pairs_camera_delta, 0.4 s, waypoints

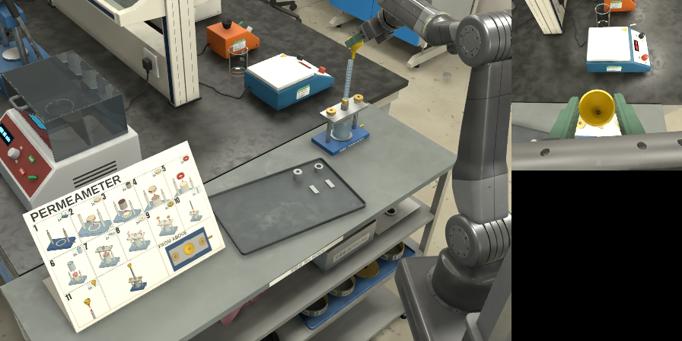R 284 -371 1638, -49 21 84, 72 -45 53, 43. Base. Camera 1140, 1 -76 -65

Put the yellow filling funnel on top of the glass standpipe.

position x=-5 y=+12 z=+16 rotation rx=-0.1 ry=+0.1 rz=+0.6 grip=-6 | base forward=+0 left=+0 turn_left=+0.0
